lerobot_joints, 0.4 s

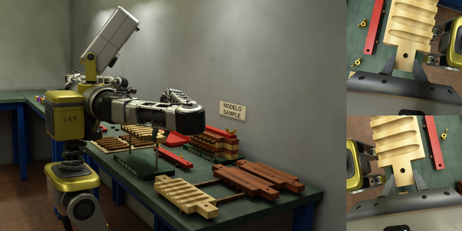R joints 91 69 -82 142 -75 68 -19, 280 -126 1034, 1 48 -88, 100 0 1, 44. L joints 107 80 -100 140 -68 67 -33, 280 170 1034, 0 -49 -87, -100 0 0, 44. Torso joints 432. Base. Camera -403 -1316 1400, 52 83 -19, 85 -53 3
{"right_j1.pos": 90.8, "right_j2.pos": 69.2, "right_j3.pos": -82.4, "right_j4.pos": 141.5, "right_j5.pos": -74.8, "right_j6.pos": 67.6, "right_j7.pos": -18.7, "right_grip.pos": 40, "left_j1.pos": 106.6, "left_j2.pos": 79.9, "left_j3.pos": -99.7, "left_j4.pos": 140.4, "left_j5.pos": -67.8, "left_j6.pos": 66.8, "left_j7.pos": -32.7, "left_grip.pos": 40, "t1.pos": 432.4, "forward.pos": 0.0, "left.pos": 0.0, "turn_left.pos": 0.0}

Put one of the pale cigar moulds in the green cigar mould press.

{"right_j1.pos": 89.0, "right_j2.pos": 69.8, "right_j3.pos": -87.1, "right_j4.pos": 141.9, "right_j5.pos": -79.7, "right_j6.pos": 64.1, "right_j7.pos": -19.9, "right_grip.pos": 28, "left_j1.pos": 102.7, "left_j2.pos": 79.9, "left_j3.pos": -102.1, "left_j4.pos": 140.5, "left_j5.pos": -72.6, "left_j6.pos": 63.7, "left_j7.pos": -33.7, "left_grip.pos": 28, "t1.pos": 432.1, "forward.pos": 0.0, "left.pos": 0.0, "turn_left.pos": 0.0}
